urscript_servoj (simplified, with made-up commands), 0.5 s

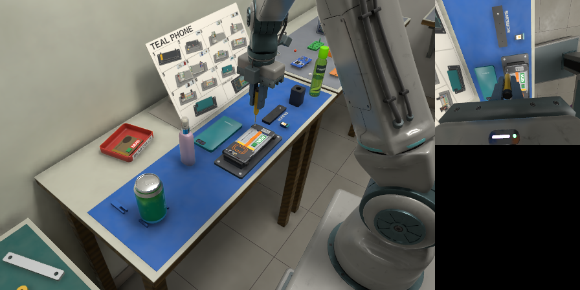R joints -1 27 -42 113 24 49 44, 437 -242 852, 0 1 -100, -99 15 0, 14. Torso joints 406. Base. Camera 120 431 1359, 41 -62 -67, -84 -55 0
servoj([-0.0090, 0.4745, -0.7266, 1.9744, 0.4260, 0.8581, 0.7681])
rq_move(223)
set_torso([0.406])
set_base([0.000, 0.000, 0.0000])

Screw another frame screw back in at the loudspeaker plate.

servoj([-0.2222, 0.6042, -1.0313, 1.9819, 0.6578, 0.9402, 1.8031])
rq_move(255)
set_base([0.000, 0.000, 0.0001])
